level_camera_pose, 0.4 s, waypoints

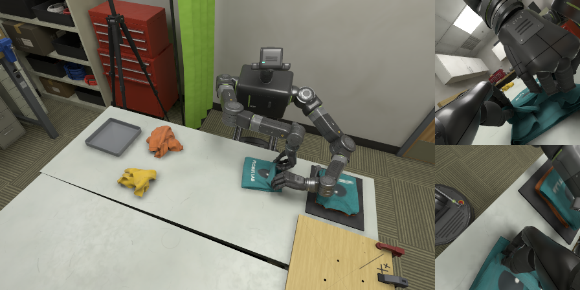R 328 976 800, -60 79 15, 76 61 -20, 0, tips 13 38 125, 17 53 126, 5 51 125, -13 50 122, -28 51 110. L 295 976 675, -65 74 17, 72 67 -18, 0, tips 15 -43 124, 20 -56 126, 2 -54 128, -13 -50 122, -28 -52 110. Base. Camera 1026, 2 73 68, 100 -2 0
R582744450440579515576561480000t500500500i500500500m500500500r500500500l500500500 L574744419435574517572567482000t500500500i500500500m500500500r500500500l500500500 B500500500

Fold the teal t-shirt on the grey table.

R582744450440579515576562480031t502486500i504517500m499517499r500518499l500520500 L574744419435574517572567482031t500519500i502486500m502484497r500480501l500481500
